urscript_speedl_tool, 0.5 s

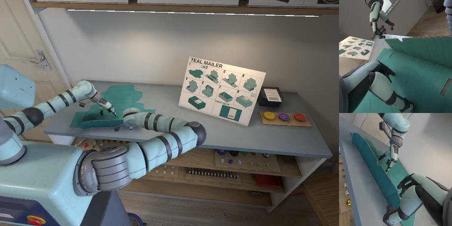R -226 755 680, -6 99 14, -37 -16 92, 31, tips 13 10 91, 13 70 91, 5 37 62. L -365 807 796, 2 100 0, -98 1 19, 53, tips 15 7 103, 10 -80 106, 5 -37 63. Base. Camera 820, -1 71 71, 100 1 0

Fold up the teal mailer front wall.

speedl(in_tool([0.000, 0.000, 0.000, 0.00, 0.00, 0.00]), a=5) # right
rq_move(157) # right
set_thumb([0.000, 0.000, 0.000]) # right
set_index([0.000, 0.000, 0.000]) # right
set_middle([0.000, 0.000, 0.000]) # right
speedl(in_tool([0.008, -0.004, 0.000, 0.01, 0.00, 0.08]), a=5) # left
rq_move(95) # left
set_thumb([0.000, 0.000, 0.000]) # left
set_index([0.006, -0.004, -0.001]) # left
set_middle([0.000, 0.000, 0.000]) # left
set_base([0.000, 0.000, 0.000])
